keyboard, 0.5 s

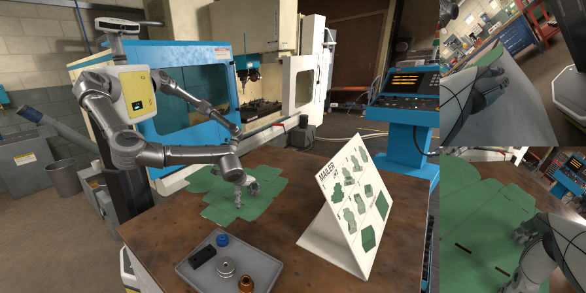R 57 535 745, -4 100 5, 63 -2 78, 89, tips 10 -2 134, 25 104 135, 7 103 135, -11 105 131. L -23 618 1219, -14 97 -19, 56 24 79, 38, tips 30 -104 101, 28 -151 109, 5 -165 111, -19 -156 105. Base. Camera 1404, -3 36 93, 100 9 0

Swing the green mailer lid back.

R> r1 z5 middle 0 2 -1 L> a28 r34 s37 ring -1 0 1
